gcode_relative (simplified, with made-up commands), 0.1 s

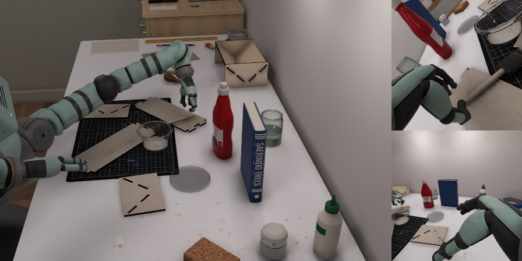R 467 -27 247, -21 74 -64, 92 38 13, 81, tips 13 -10 103, 18 89 104, 3 90 105. L 476 654 43, -5 -7 -100, -81 59 0, 16, tips 14 -19 90, 14 -60 91, 5 -36 62. Camera 1061 -693 847, -33 79 -52, 93 37 -1

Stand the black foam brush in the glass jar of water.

T1 G91 G1 X-0.5 Y-0.1 Z0.2
T2 G91 G1 X-0.6 Y-0.1 Z0.3 A0.0 B0.0 C0.0 S16.2
